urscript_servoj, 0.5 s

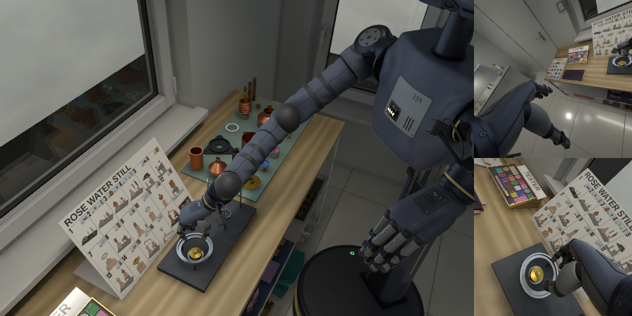R joints 49 7 -57 56 11 -66 64, 678 -77 116, -1 3 -100, 95 -30 -2, 25, tips 15 18 124, 15 74 126, 6 43 74, -10 40 66, -22 39 59. L joints 49 78 -10 128 83 -99 40, 410 351 520, 0 0 -100, -100 0 0, 96, tips 15 12 123, 21 -106 124, 4 -106 125, -13 -107 122, -28 -104 102. Torso joints 800. Base. Camera 810 645 1077, -26 -70 -66, -94 33 2
servoj([0.8544, 0.1154, -0.9875, 0.9706, 0.1923, -1.1502, 1.1219]) # right
rq_move(187) # right
set_thumb([0.015, 0.018, 0.124]) # right
set_index([0.015, 0.074, 0.126]) # right
set_middle([0.006, 0.043, 0.074]) # right
set_ring([-0.010, 0.040, 0.066]) # right
set_little([-0.022, 0.039, 0.059]) # right
servoj([0.8576, 1.3661, -0.1699, 2.2382, 1.4423, -1.7319, 0.7004]) # left
rq_move(0) # left
set_thumb([0.015, 0.012, 0.123]) # left
set_index([0.021, -0.106, 0.124]) # left
set_middle([0.004, -0.106, 0.125]) # left
set_ring([-0.013, -0.107, 0.122]) # left
set_little([-0.028, -0.104, 0.102]) # left
set_torso([0.800])
set_base([0.000, 0.000, 0.0000])

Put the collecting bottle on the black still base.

servoj([0.8549, 0.1162, -0.9870, 0.9719, 0.1930, -1.1517, 1.1217]) # right
rq_move(105) # right
set_thumb([0.015, -0.002, 0.125]) # right
set_index([0.017, 0.096, 0.127]) # right
set_middle([0.004, 0.057, 0.111]) # right
set_little([-0.021, 0.039, 0.059]) # right
servoj([0.8642, 1.3626, -0.1727, 2.2358, 1.4420, -1.7367, 0.6994]) # left
set_base([0.000, 0.000, -0.0004])
